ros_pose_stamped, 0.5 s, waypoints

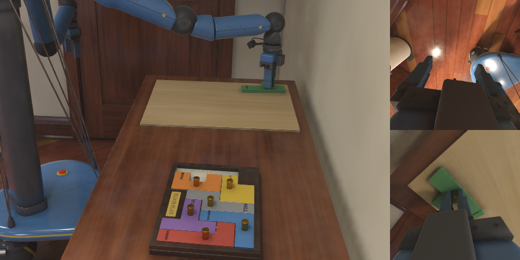R 654 -513 777, 0 0 -100, -91 -41 0, 15. L 325 486 693, 0 0 -100, 0 -100 0, 94. Base. Camera -593 -1743 1424, 54 72 -44, 81 -59 2
right_pose: {position: {x: 0.6541, y: -0.5133, z: 0.7768}, orientation: {x: 0.840, y: -0.543, z: -0.001, w: 0.002}}
right_gripper: {position: 0.0149}
left_pose: {position: {x: 0.3249, y: 0.4863, z: 0.6929}, orientation: {x: -1.000, y: 0.000, z: 0.000, w: 0.000}}
left_gripper: {position: 0.0940}
base: {forward: 0.0000, left: 0.0000, turn_left: 0.000}

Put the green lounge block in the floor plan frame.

right_pose: {position: {x: 0.6517, y: -0.5162, z: 0.8041}, orientation: {x: 0.840, y: -0.543, z: 0.000, w: 0.002}}
right_gripper: {position: 0.0000}
left_pose: {position: {x: 0.3249, y: 0.4864, z: 0.6928}, orientation: {x: -1.000, y: 0.000, z: 0.000, w: 0.000}}
base: {forward: 0.0001, left: 0.0001, turn_left: 0.000}
